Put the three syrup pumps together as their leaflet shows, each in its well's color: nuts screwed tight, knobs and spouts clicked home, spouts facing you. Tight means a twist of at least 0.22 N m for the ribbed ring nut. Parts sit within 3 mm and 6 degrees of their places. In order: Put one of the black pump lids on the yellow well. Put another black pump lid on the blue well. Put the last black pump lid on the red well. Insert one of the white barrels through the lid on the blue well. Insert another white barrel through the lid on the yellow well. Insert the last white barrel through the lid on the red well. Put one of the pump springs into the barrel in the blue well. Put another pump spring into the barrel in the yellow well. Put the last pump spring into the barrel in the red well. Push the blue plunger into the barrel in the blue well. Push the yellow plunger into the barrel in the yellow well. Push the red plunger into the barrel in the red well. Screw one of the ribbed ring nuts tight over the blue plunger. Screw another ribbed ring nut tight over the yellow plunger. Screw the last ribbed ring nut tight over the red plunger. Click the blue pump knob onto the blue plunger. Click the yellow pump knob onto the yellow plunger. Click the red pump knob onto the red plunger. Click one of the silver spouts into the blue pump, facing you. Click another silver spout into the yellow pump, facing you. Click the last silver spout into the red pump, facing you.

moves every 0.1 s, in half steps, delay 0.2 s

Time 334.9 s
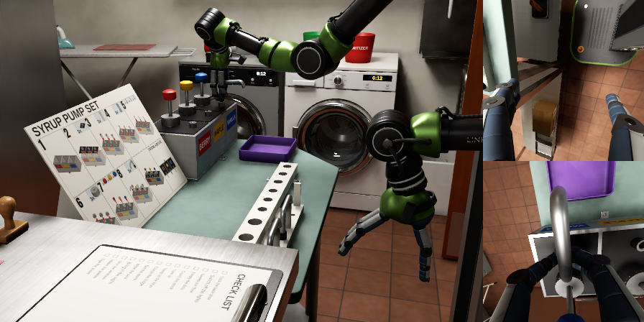C520 R479590655502600502472503404000t500489645i512496640m488514647e544552592 L560621455475597506593525475126t500575645i512426647m488426647e638545431

Rt500508497i500502501m500483492
Rt500511495i500500501m500481491
Rt500512495i500499500m500480491
hold
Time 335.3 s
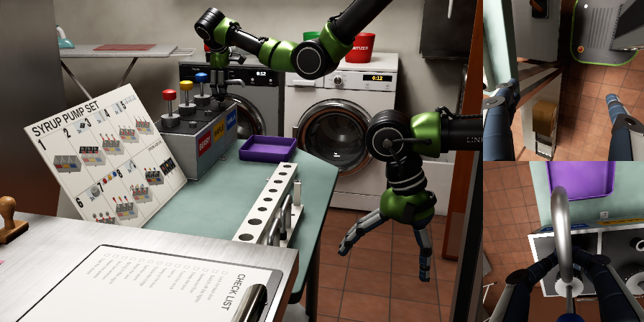C520 R479590655502600502472503404000t500489645i512496640m488514646e544552592 L560621455475597506593525475126t500575645i512426647m488426647e638545431

hold
R500506498
R500514498
R500520498
R500526498t500513494i500498499m500479490
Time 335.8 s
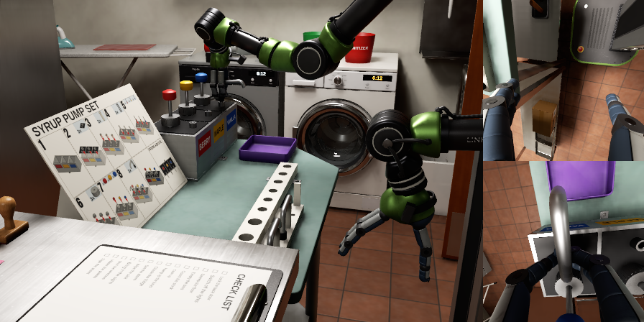C520 R479590655502600502472503404000t500489644i512495640m488513646e544552592 L560621455475597506593525475126t500575645i512426647m488426647e638545431

R500532498t500516493i500497498m500478489
R502536498t500519491i500495497m500476488
R500534498t500525486i500496499m500478491
Rt500526484i500495498m500476489
